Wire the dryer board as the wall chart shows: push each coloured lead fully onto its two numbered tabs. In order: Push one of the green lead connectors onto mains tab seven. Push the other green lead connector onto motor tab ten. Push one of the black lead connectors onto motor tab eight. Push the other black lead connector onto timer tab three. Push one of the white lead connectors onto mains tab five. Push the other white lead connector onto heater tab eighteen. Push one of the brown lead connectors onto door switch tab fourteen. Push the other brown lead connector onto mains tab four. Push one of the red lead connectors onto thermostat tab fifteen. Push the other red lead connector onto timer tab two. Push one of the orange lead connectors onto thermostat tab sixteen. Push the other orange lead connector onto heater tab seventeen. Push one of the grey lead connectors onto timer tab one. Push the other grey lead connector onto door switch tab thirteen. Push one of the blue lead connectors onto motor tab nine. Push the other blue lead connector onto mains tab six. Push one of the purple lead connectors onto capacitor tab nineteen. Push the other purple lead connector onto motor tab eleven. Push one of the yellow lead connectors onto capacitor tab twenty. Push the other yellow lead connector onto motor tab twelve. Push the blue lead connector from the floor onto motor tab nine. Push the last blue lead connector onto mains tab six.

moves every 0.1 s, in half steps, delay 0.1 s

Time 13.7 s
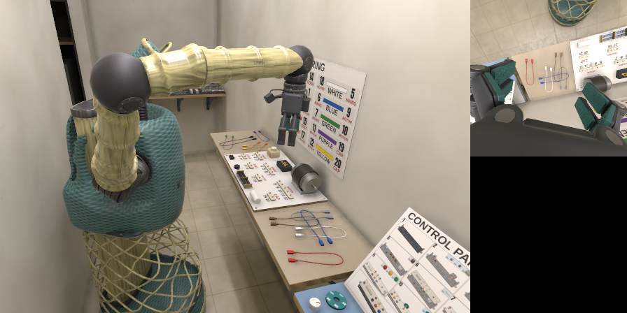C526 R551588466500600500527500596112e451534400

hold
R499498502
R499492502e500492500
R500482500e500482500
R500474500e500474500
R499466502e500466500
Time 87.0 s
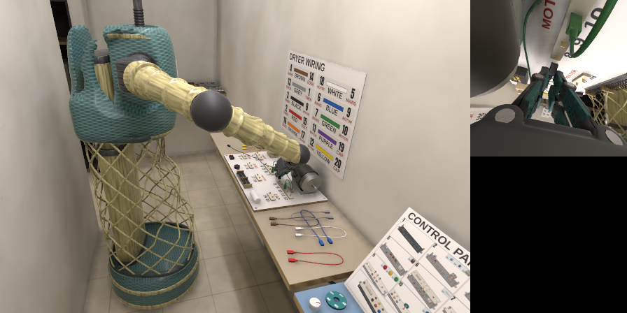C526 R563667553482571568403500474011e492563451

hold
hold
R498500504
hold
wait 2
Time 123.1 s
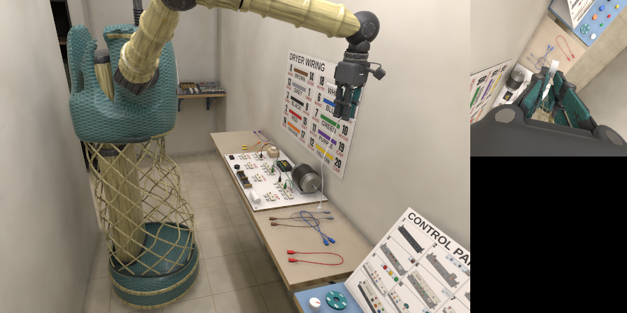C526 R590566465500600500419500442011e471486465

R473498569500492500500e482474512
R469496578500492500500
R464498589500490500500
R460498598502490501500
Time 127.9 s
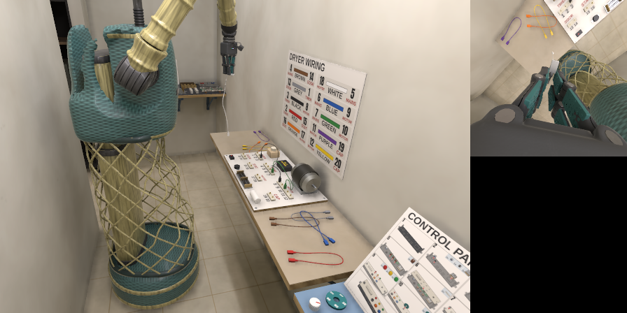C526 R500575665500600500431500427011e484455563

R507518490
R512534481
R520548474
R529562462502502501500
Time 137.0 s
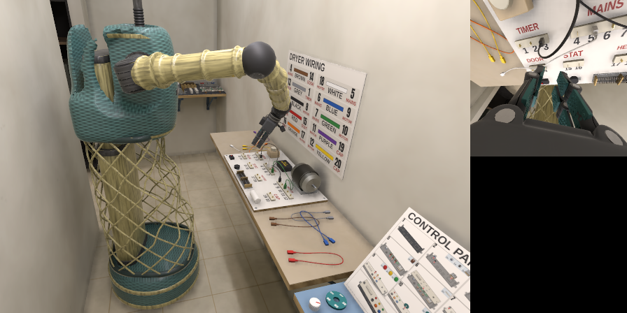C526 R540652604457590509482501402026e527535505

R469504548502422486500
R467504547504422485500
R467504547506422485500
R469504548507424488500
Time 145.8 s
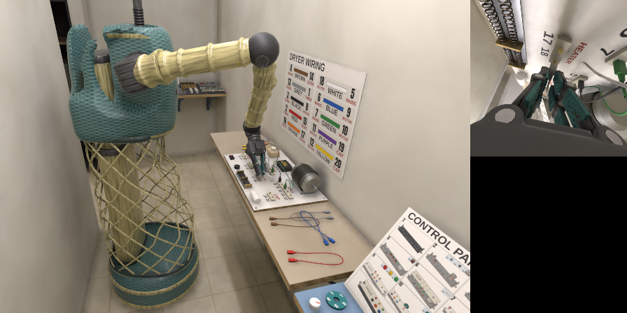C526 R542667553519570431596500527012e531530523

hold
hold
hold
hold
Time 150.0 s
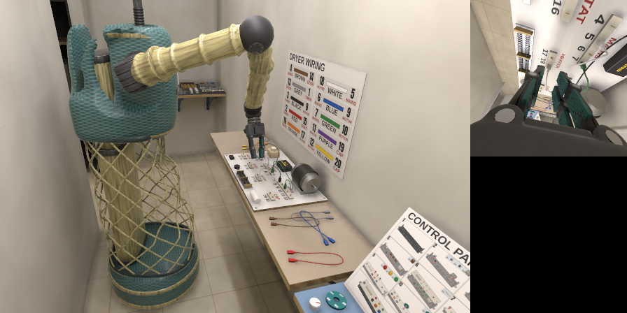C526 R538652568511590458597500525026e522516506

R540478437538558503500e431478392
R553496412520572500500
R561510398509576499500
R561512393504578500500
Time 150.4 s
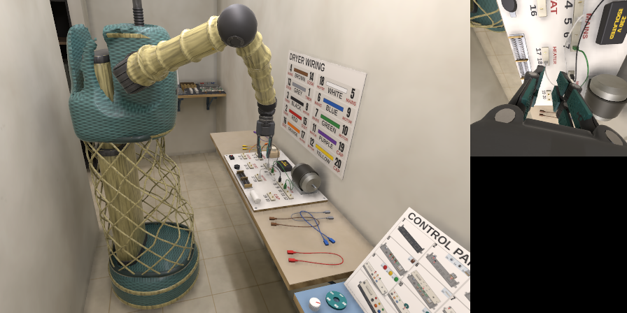C526 R546646556498599484599499485026e507511483

R558510396503578499500
R557508398502576496500
R559510399502576496500
R559510397502576496500
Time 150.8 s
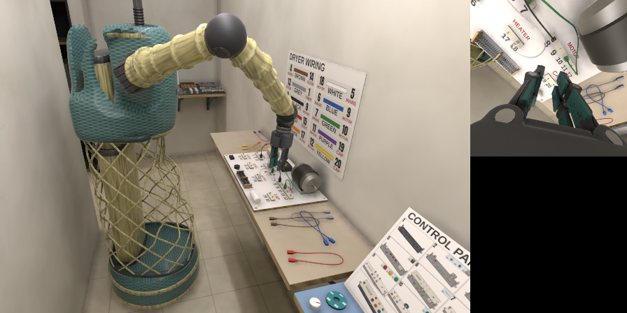C526 R559649533491599491574500433026e500516469

R559510397501576498500
R559510397499576497500
R559508399500576496500
R558508401500576496500
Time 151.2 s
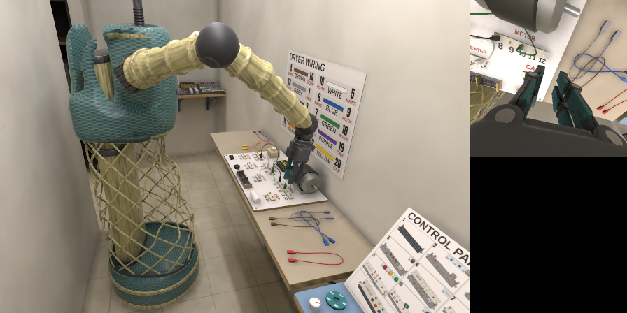C526 R571651510489599498525501403026e495522462

R559510399498576495500
R559510397497576497500
R559510397497576497500
R558512401497576497500
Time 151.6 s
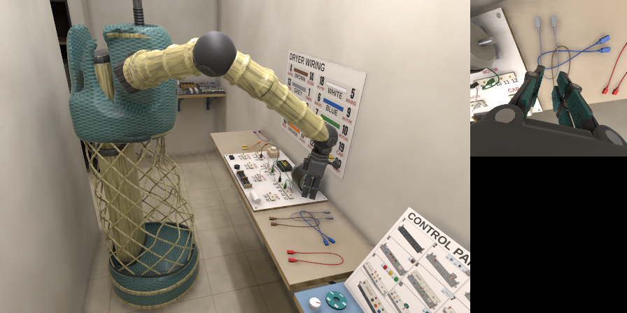C526 R584654487491600503468500405026e494527459

R555518408497576497500
R548530418497574497500
R534554445497564497500
R519568471496554498500
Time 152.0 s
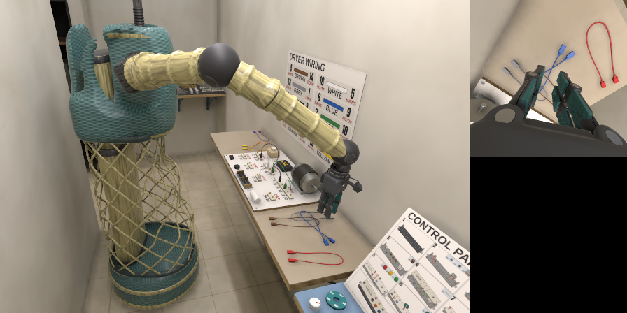C526 R596658467495600506421500438026e498535460

R508558492496536498500
R501538503499520497500
R498516504
hold
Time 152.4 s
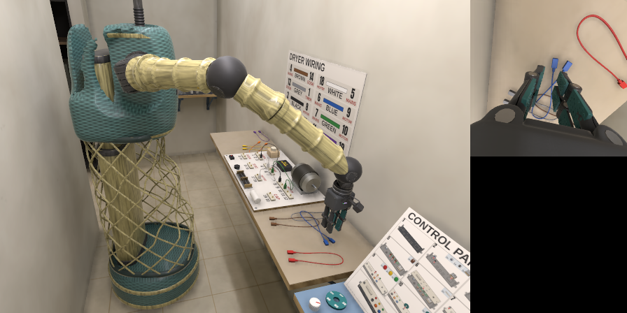C526 R599670462498600506407500464026e502542462

R499498502498500499500
hold
hold
hold
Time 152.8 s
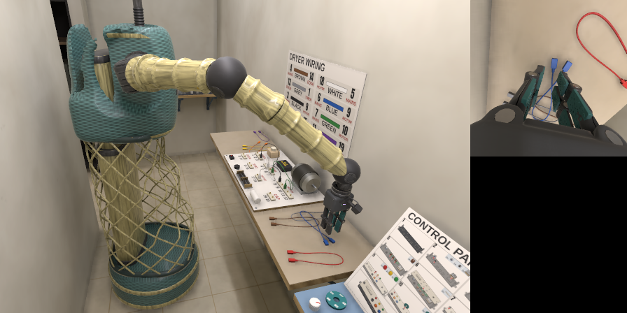C526 R598671462498600505406500465026e502542463

hold
R498498504
hold
hold
R499500502502500501500
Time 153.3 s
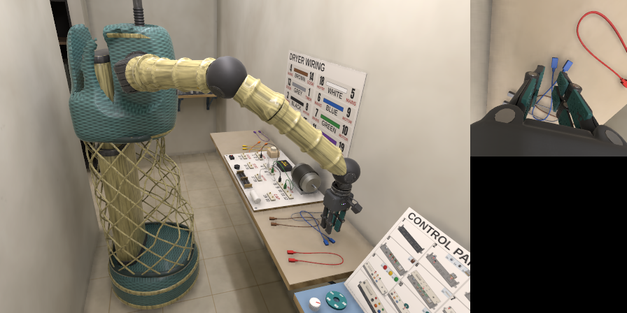C526 R598671463498600505406500465026e502542463

R500514504509502504500
R503530508517504505500
R502534505514502504500
R501526503
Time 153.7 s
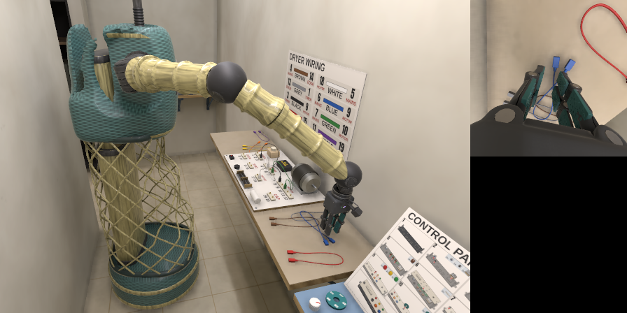C526 R598674464496599512406500467026e503547462

R499512502500500500500
R498506499
R500508496
R499508493500500500487
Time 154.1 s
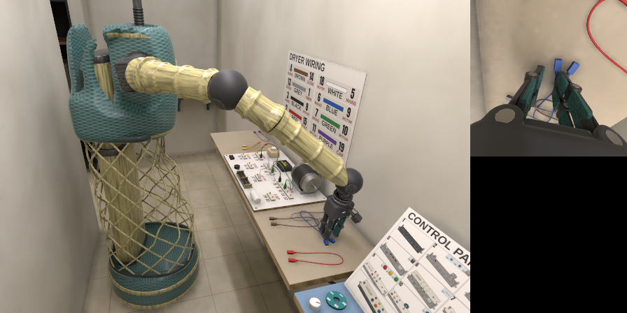C526 R599677463495599514406500467026e503551463

R499510493
R502512496500500500486
hold
hold
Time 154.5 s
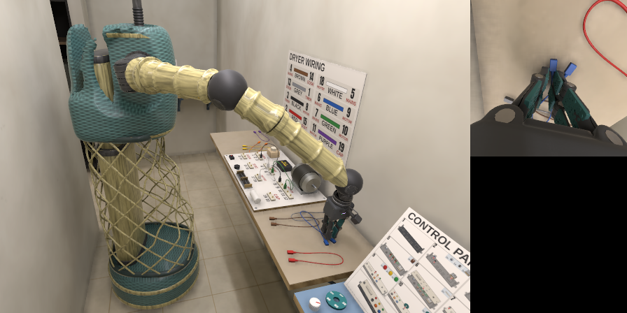C526 R598677462495599514405499467011e503551463

hold
R502504501503498499509
R502500501503498499515
R502498501
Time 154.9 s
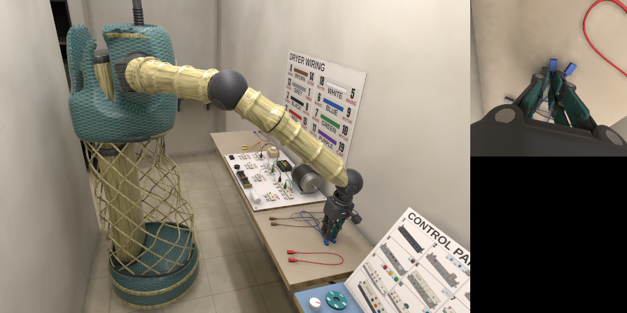C526 R598677462494599514406499467014e503551463

R501490503
R499484502
R499486502
hold
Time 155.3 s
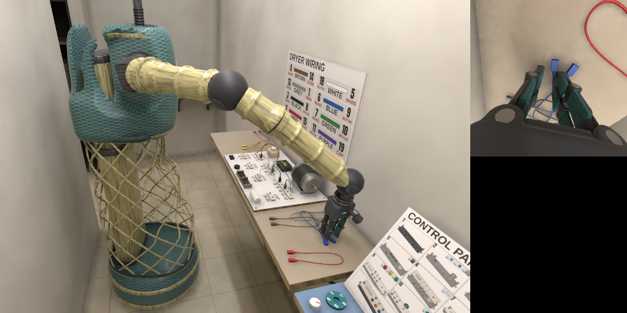C526 R599676462495599515406500467026e503551462

R499498502
hold
hold
R500498500500496500500
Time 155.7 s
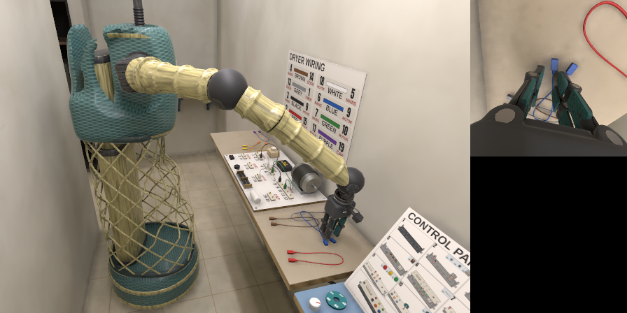C526 R599676462495599515406500467026e503550462

R503500499500490500500
R503504497500490500500
R503506499
R500506500
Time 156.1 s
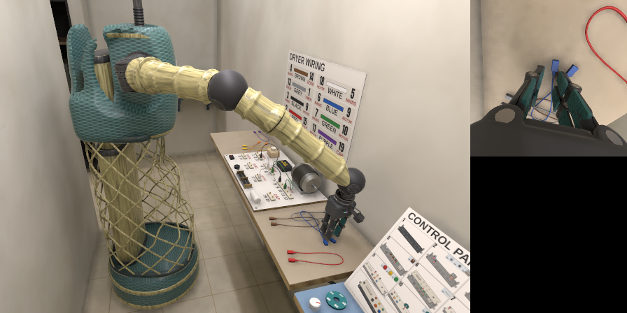C526 R599676462494599514408500462026e503551462

R499506502
R499506502
R499506502
R497506501
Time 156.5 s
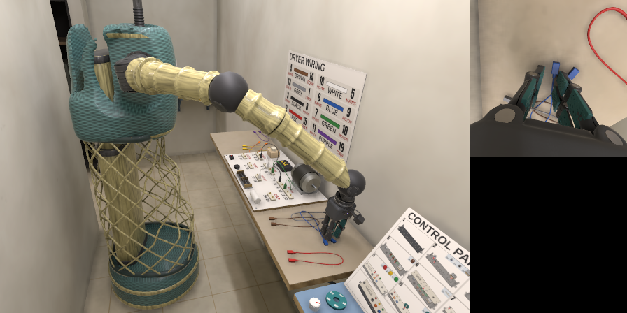C526 R599678462494599514408500462026e504553463

R497506501
R499504502
R499498502
hold
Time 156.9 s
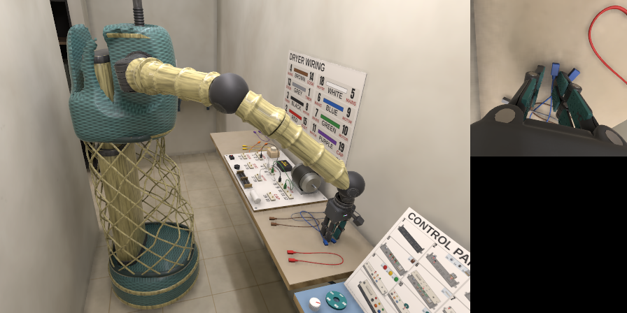C526 R599679462494599514408500462026e504553463

hold
hold
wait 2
R499498502500500500488
R499500502
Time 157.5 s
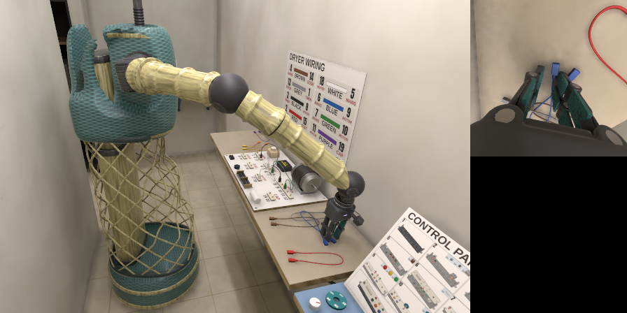C526 R599679462494599514408500462026e504553463

R501502503498500499484
R501502503
hold
hold
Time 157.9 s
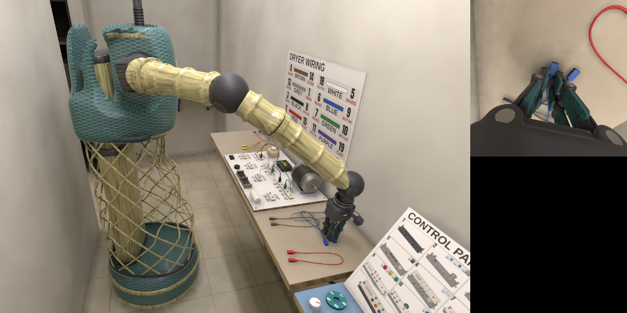C526 R599679462494599514408500462011e504553463

R500490500497498497500
R499476502493498495500
R497452507485500494500
R493432517481500494500
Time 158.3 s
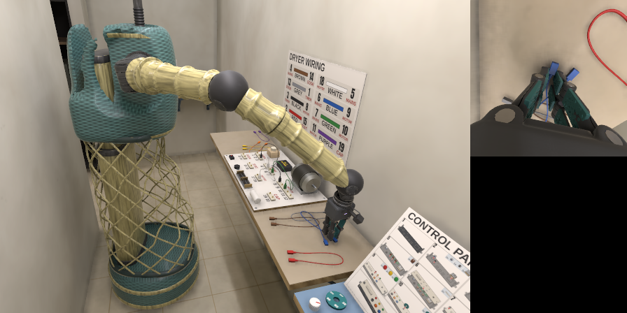C526 R599677462496599511408501461011e503550463

R480416541485500494500
R467412566491500496500
R459414580494500499500
R459414585
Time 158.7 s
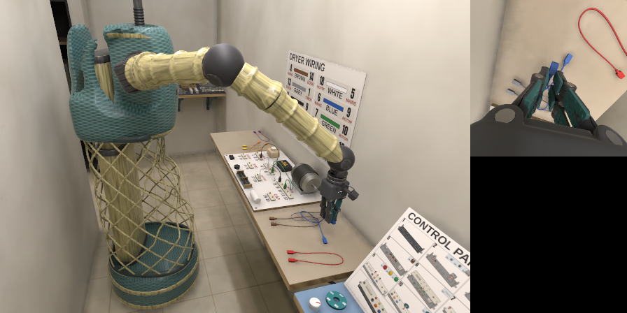C526 R595661470501600501408501461011e499531462

R462408579
R467398571e468420508
R475386548501498503500e465426507
R486378529
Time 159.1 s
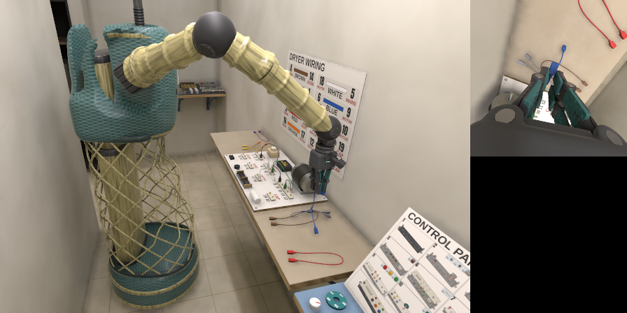C526 R587642486501600499408501461011e492513464

R494374513501496503500
R498372504
R499370502501496503500
R501370503
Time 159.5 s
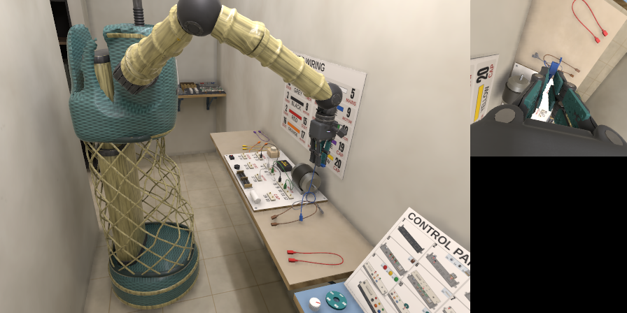C526 R586615490501600500409501459011e482500463

R500370504499496502500
R501372503499494502500
R501374503500490500500
R501378503500488500500
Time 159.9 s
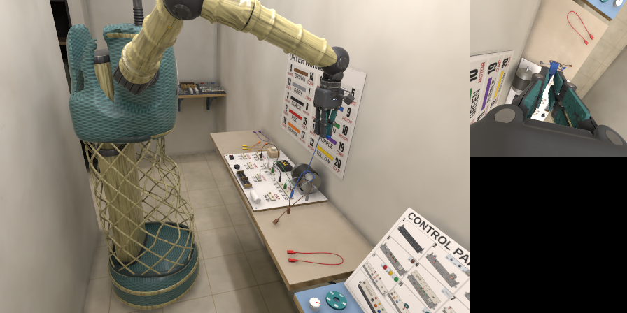C526 R586587490501600500410500456011e474491463

R500394500499486502500
R499418502499486502500
R501444503499490502500
R501466503
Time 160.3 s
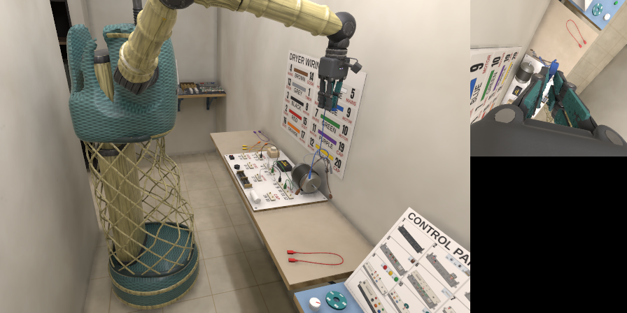C526 R585565490501600500415501447011e469485464

R500484500500498500500
hold
hold
hold
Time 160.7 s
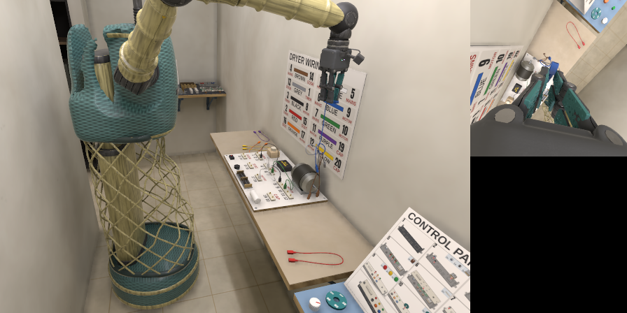C526 R586560490501600500416500445011e469484465

hold
hold
hold
hold
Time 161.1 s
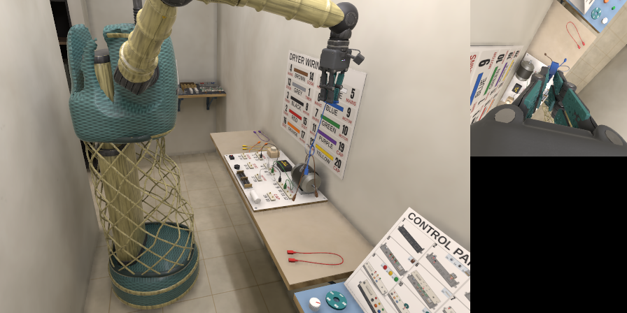C526 R586561490501600500416500445011e469484465

hold
hold
hold
hold
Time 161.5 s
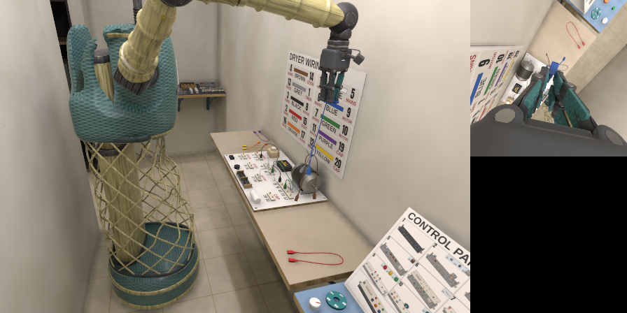C526 R586561490501600500416500445011e469484465

hold
hold
hold
hold
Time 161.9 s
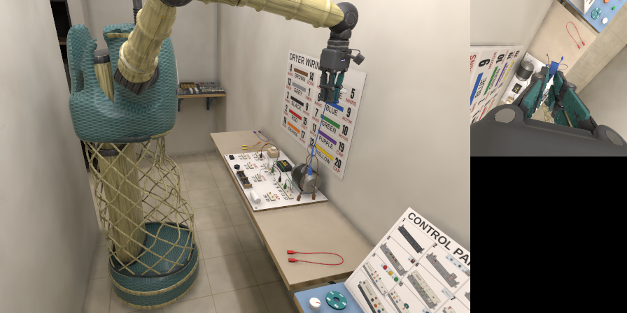C526 R586561490501600500416500445011e469484465

hold
hold
hold
hold
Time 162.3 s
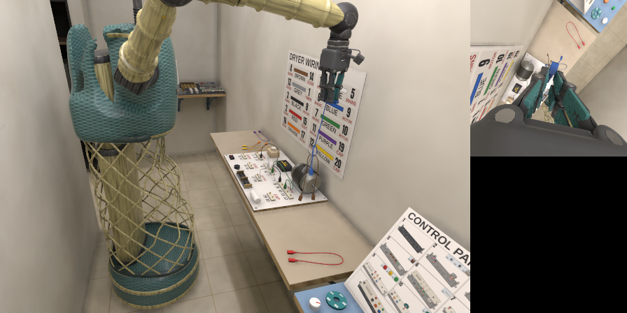C526 R586561490501600500416500445011e469484465

hold
hold
hold
hold
